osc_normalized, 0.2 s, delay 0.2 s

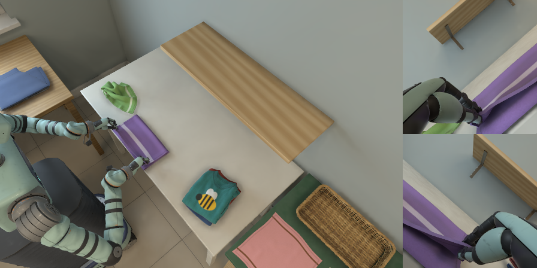R 481 -124 44, 51 14 -85, 86 -1 51, 0, tips 12 33 106, 17 45 106, 3 44 106. L 472 144 42, 51 -14 -85, -86 1 -52, 0, tips 13 -35 106, 20 -42 106, 4 -42 105. Base. Camera 315 -739 1276, 33 39 -86, 77 -64 0

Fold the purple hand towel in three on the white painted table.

[-0.001, -0.002, -0.002, 0.000, 0.000, 0.000, 1.00, 0.000, 0.000, 0.000, 0.000, 0.000, 0.000, 0.000, 0.000, 0.000, -0.003, 0.002, -0.001, 0.000, 0.000, 0.000, 1.00, 0.000, 0.000, 0.000, 0.000, 0.000, 0.000, 0.000, 0.000, 0.000, 0.000, 0.000, 0.000]
